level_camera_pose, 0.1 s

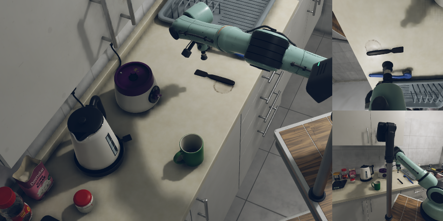R 0 1272 1179, 5 100 -3, -92 5 40, 40. Camera 1408, -9 80 60, 99 11 0
R500818545505600497408505540040

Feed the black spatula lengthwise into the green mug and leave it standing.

R497828551504600498408505540040
